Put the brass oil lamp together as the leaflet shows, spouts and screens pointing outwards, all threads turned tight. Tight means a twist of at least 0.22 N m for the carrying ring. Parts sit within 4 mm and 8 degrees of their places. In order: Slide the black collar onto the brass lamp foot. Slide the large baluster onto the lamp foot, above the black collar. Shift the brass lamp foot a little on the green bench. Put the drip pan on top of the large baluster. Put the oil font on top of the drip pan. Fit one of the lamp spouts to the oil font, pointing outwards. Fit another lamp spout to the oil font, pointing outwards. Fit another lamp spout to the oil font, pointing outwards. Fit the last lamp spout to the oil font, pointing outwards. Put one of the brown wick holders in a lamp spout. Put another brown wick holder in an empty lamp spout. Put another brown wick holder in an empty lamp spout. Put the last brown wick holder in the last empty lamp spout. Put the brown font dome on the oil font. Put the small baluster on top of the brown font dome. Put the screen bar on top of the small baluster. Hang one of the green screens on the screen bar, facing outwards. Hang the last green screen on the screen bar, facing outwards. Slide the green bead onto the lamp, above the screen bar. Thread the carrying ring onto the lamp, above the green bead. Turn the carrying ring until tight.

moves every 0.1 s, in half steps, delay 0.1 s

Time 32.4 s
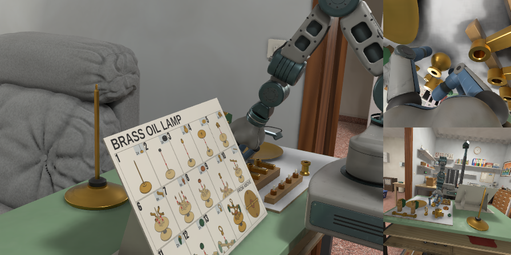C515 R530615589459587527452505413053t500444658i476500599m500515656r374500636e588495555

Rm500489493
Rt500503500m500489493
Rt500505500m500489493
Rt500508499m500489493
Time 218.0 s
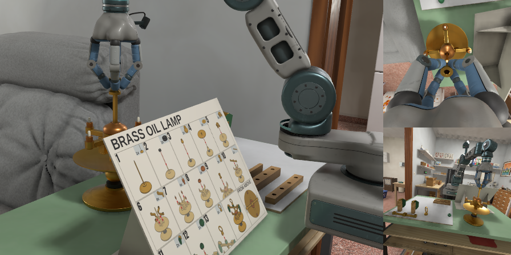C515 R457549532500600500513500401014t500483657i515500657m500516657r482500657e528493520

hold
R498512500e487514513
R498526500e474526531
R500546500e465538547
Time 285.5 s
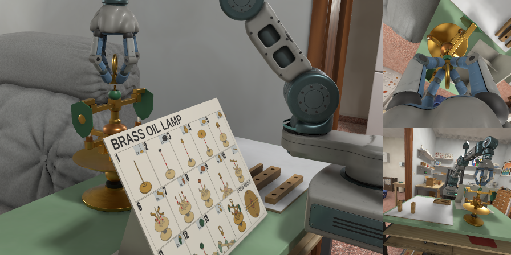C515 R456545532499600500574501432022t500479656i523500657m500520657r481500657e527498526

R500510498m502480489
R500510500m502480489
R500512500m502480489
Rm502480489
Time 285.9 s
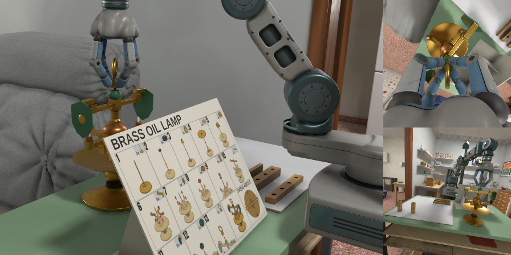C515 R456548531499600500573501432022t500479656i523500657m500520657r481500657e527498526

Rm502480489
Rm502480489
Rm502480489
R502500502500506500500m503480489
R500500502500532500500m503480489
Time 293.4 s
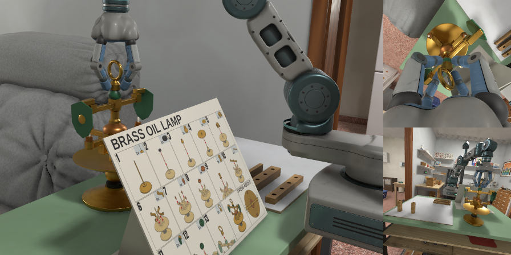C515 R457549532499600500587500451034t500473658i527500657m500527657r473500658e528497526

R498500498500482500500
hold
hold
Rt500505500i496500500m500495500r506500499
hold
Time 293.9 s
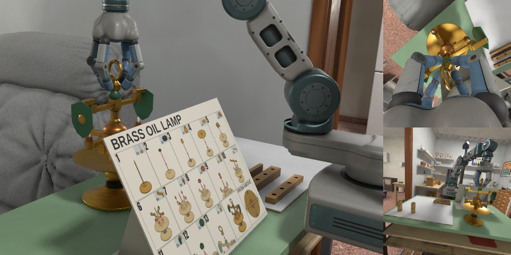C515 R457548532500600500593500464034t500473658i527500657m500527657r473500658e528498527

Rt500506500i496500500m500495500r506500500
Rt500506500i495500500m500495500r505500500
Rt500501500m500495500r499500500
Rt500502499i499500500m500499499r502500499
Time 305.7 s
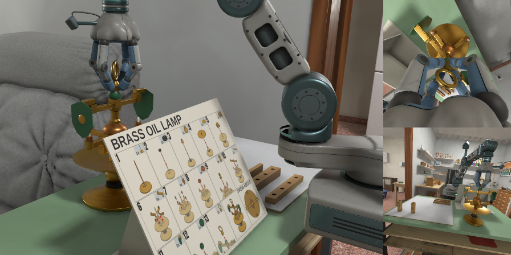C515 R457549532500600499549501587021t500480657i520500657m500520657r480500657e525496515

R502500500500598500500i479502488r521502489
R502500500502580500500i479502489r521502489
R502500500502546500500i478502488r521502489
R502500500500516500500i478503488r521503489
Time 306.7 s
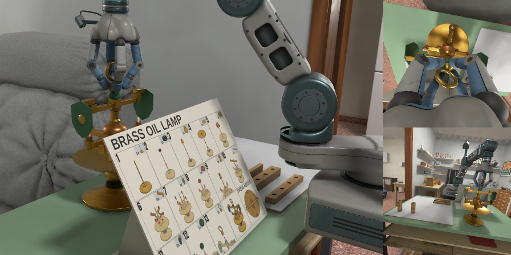C515 R457549532500600499593501537022t500479658i521500658m500521657r479500657e525496513

Rt500495499i505500499m500505499r495500499
Rt500495499i506500499m500506500r495500499
Rt500496500i504500500m500503501r496500500
Rr498500501
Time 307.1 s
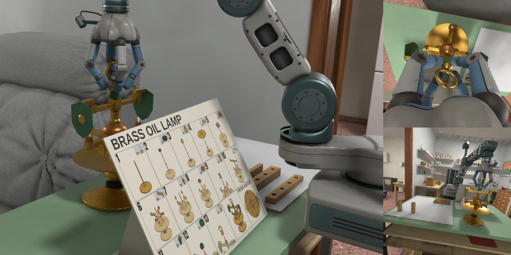C515 R457549532500600499593501537033t500474657i526500657m500526657r474500657e525496513

R500500500500494500500t500500501
R500500500500468500500
R500500500500436500500
R500498502500410500500m500501500e500502502
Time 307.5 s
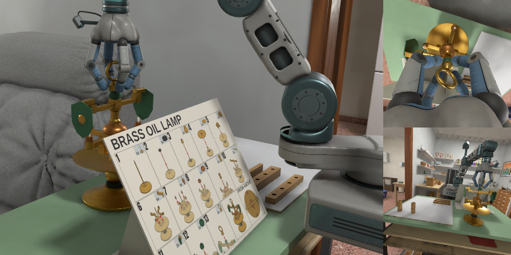C515 R457549532500600499586500552034t500473658i527500657m500526658r473500658e526496514

R500498502500394500500
R498500500500388500500
R500500500500388500500
R500498502500388500500e501500506
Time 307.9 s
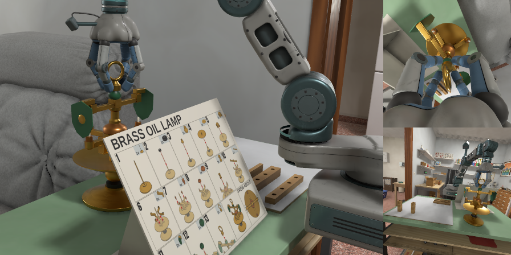C515 R457549532500600500523500597035t500473658i527500657m500527658r473500658e526496515

R500498500500388500500
R500500498500388500500
R502502502498388500500
R502502502498388500500
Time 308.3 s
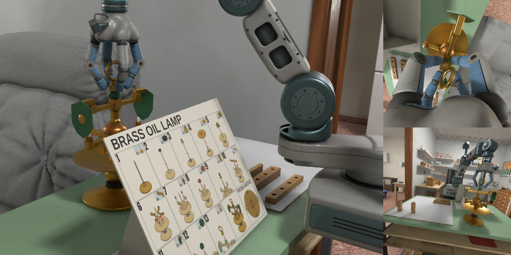C515 R457549532500600501443500582035t500473658i527500657m500527658r473500658e526496518

R500502498498388500500
R500500498500388500500
R500500500500388500500
R500500500500388500500
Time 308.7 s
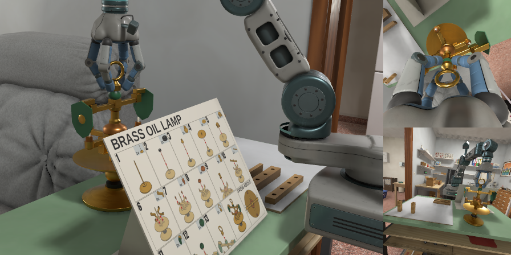C515 R457549532500600501401500512035t500473658i527500657m500527658r473500658e527495521

R502502500500388500500
R502502500500388498500
R502500502500388498500
R500500500498388500500
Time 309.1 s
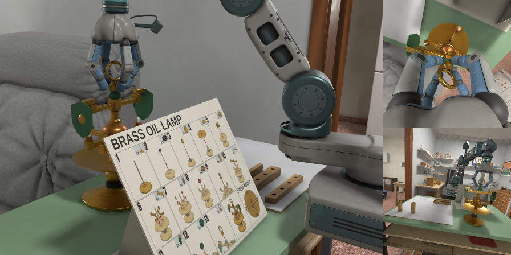C515 R457549532500600501425501434035t500473658i527500657m500527658r473500658e527496523

R500498498498388500500
R500498498500388500500
R498498500500386500500
R498498502500386500500e500506510
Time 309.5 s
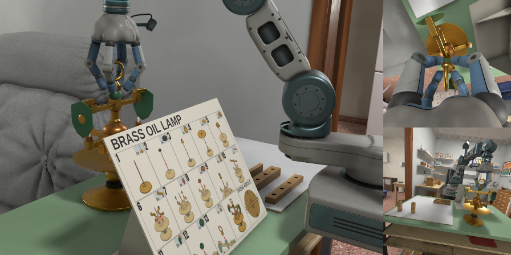C515 R457549532499600501499501400035t500473658i527500657m500527658r473500658e528495523

R500498500498388500500
R502498500500388500500e500508516
R500498502500390500500
R500500502500400500500e498514520
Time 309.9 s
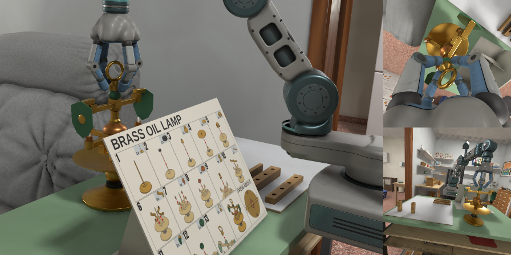C515 R457549532499600500574501433035t500473658i527500657m500527658r473500658e528496525

R500500500500420500500e497518524
R500500500500454500500
R500500502498484500500
hold
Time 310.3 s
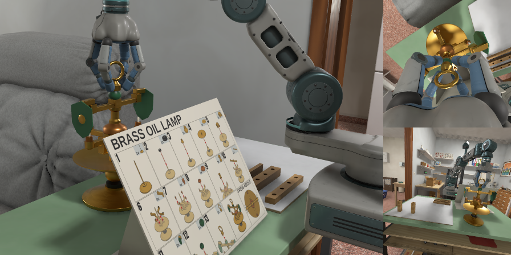C515 R457549532500600500597500476035t500473658i527500657m500527658r473500658e527500529

R500500498
hold
Rt500506500i495500500m500494500r506500500
hold
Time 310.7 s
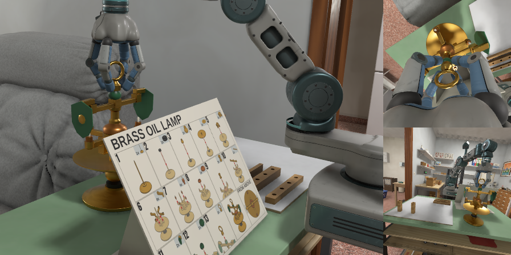C515 R457549532500600499597500476035t500473658i527500657m500527658r473500658e527500529

Rt500506500i495500500m500494500r506500500
Rt500501500i495500500m500494500r506500500
Rt500501499i495500500m500499499r501500499
Rt500507497i493500497m500492496r508500496
Rt500513494i485500492m500484491r516500491
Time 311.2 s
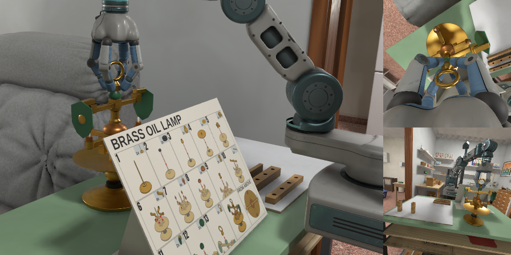C515 R457549532500600499597500476025t500478658i522500658m500522659r478500659e527500528

Rt500516492i479500488m500477488r523500488
R502498500500504500500
R502498500500532500500m500479489
R502498500500564500500r521500489
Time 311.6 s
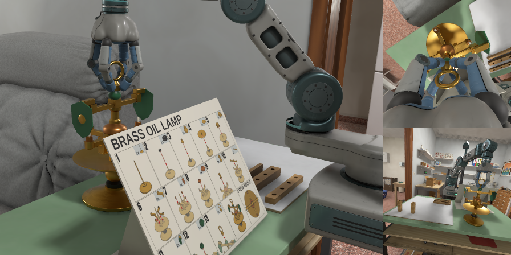C515 R457549532500600499597500474021t500480657i520500657m500521657r479500657e527500528

R500498500500590500500t500514493
R500498500500604500500e504492491
R500498500502610500500
R500498500500612500500
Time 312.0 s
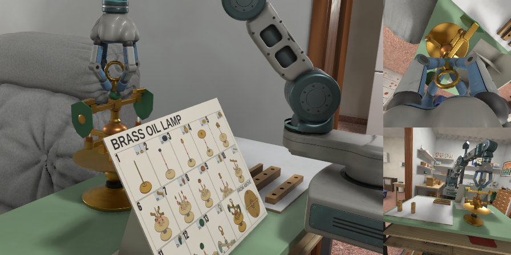C515 R457549532500600499564500423021t500480657i520500657m500521657r480500657e528498527

R500498500500612500500e501496496
R500498500500612500500
R500498500500612500500e498498498
R500498500500612500500
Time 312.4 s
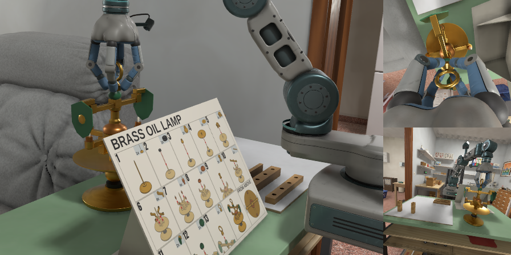C515 R457549532499600500487500401021t500480657i520500657m500521657r480500657e528496525

R500498500500612500500e496500499
R500498500500612500500
R500498502500612500500e497502497
R500498500500612500500
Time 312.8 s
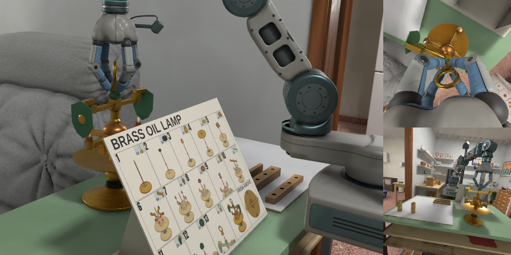C515 R457549532500600500418500443021t500480657i520500657m500521657r480500657e528496524

R500498502500612498500e497502495
R500498500500612498500
R500498502500612500500
R500498500500612500500e500498492
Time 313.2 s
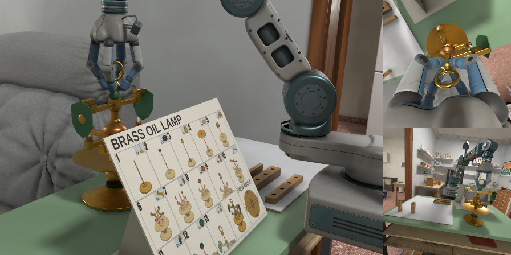C515 R457549532501600500403501523021t500480657i520500657m500521657r480500657e527496523

R500498500500612500500
R500498502500612500500
R500498500500612500500
R502498500502610500500
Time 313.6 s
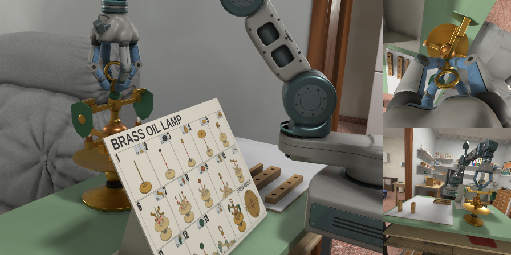C515 R457549532501600499453501588021t500480657i520500657m500521657r480500657e526496520

R502498500502610500500
R502498500500612500500
R502498502500612500500
R502498500500608500500
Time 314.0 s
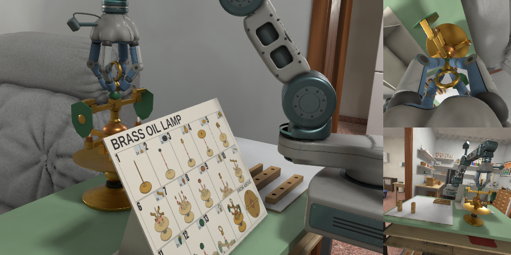C515 R457549532500600499533501594021t500480657i520500657m500521657r480500657e526496517

R502498500500596500500
R502498500500580498500
R502498500502546500500
R502498500502516500500
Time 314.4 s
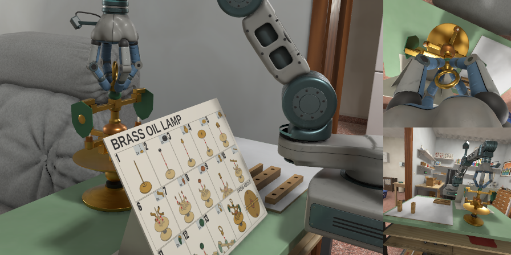C515 R457549532500600499587501549021t500480657i520500657m500521657r480500657e525496515

hold
hold
Rt500510495i484500491m499484492r516500492
Rt500503499i495500498m500494498r505500498
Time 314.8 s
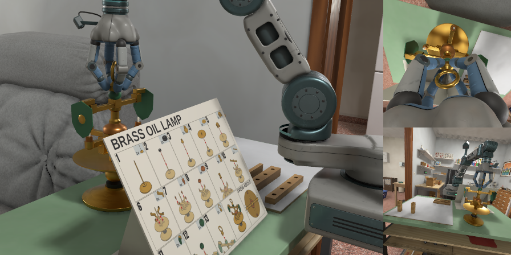C515 R457549532500600499590501543022t500480657i520500657m500521657r479500657e526495516

Rt500499500i501500500m500501500r499500500
Rt500497500i503500500m500503500r497500500
Rt500496500i505500500m500505500r495500500
hold
Rt500498500
Rt500498500
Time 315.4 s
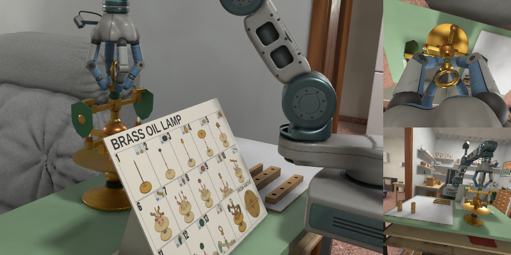C515 R457549532500600499590501543031t500475658i525500657m500525658r475500658e526495516

R500500500500494500500
R500500500500468500500
R500500500500438500500
R500500500500412500500
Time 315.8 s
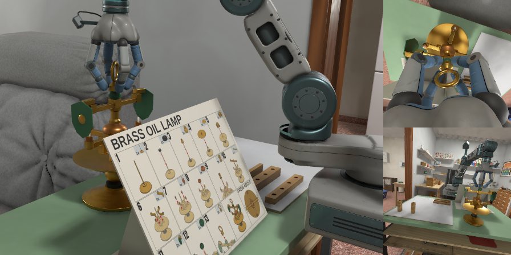C515 R457549532500600500582500557034t500473658i526500657m500526658r473500658e527495517

R500498502500398500500e496504507
R500498502500394500500
R498498500500392500500
R500500500498390500500
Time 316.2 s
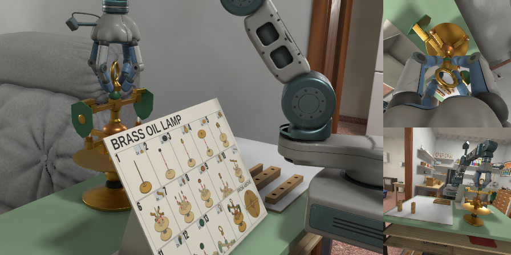C515 R457549532500600500531500595034t500473658i526500657m500526658r473500658e527495518

R500500502498392500500m500501500
R500500498498392500500
R500500500500392500500
R500500502500392500500
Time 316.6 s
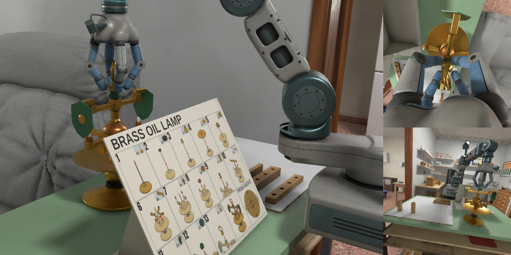C515 R457549532501600500451500587035t500473658i526500657m500527658r473500658e527496521

R500500502500392500500
R500500498498390500500e503502513
R502500498498390500500
R502500500500392500500
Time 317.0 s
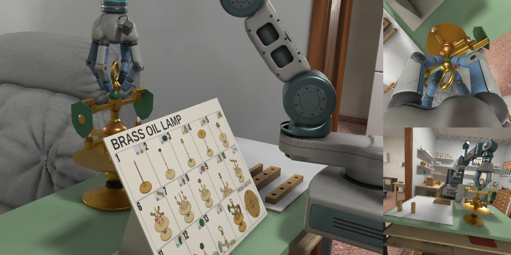C515 R456549532500600500403500524035t500473658i526500657m500527658r473500658e527496524

R500500500500392500500
R500502500500390500500
R500500500500390500500
R500498500500392500500
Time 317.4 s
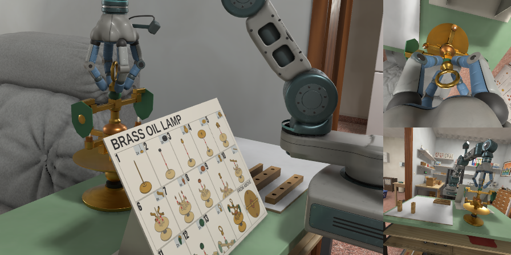C515 R457549532500600501416500445035t500473658i526500657m500527658r473500658e528496525

R500500500500392500500
R500500500500390500500e501504504
R500498502500392500500
R500498500500392500500
